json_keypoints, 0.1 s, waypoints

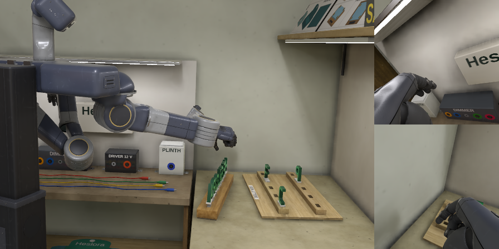R 747 -325 1031, 54 8 -84, 50 -83 25, 39, tips 15 9 124, 15 84 125, 7 44 75, -10 41 66, -22 39 59. L 388 228 1182, 34 20 -92, -53 -77 -36, 96, tips 15 12 123, 21 -106 124, 4 -106 125, -13 -107 122, -28 -104 102. Base. Camera -951 -915 1462, 89 41 -19, 42 -91 3
{"right": {"points": [681.4, -334.1, 1131.2, 731.8, -300.2, 1023.5, 761.6, -349.4, 1038.3], "thumb": [15.2, 9.3, 124.0], "index": [15.1, 83.8, 125.2], "middle": [6.6, 43.7, 74.5], "ring": [-9.8, 40.5, 65.8], "little": [-21.7, 39.4, 59.2]}, "left": {"points": [347.1, 204.7, 1292.2, 357.1, 183.7, 1160.9, 418.1, 273.1, 1202.5], "thumb": [15.0, 12.0, 123.1], "index": [21.1, -105.6, 124.2], "middle": [3.9, -106.2, 125.3], "ring": [-12.6, -106.9, 121.5], "little": [-28.1, -104.4, 102.2]}, "base": [0.0, 0.0, 0.000]}

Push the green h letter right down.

{"right": {"points": [718.4, -328.6, 1121.5, 771.6, -293.7, 1015.7, 801.7, -341.6, 1031.2], "thumb": [15.1, 9.2, 124.0], "index": [15.2, 83.8, 125.2], "middle": [6.6, 43.7, 72.8], "ring": [-9.8, 40.8, 65.1], "little": [-21.6, 39.3, 59.2]}, "left": {"points": [346.7, 204.6, 1292.2, 356.7, 183.5, 1160.9, 417.8, 273.0, 1202.5]}, "base": [0.1, 0.0, 0.000]}
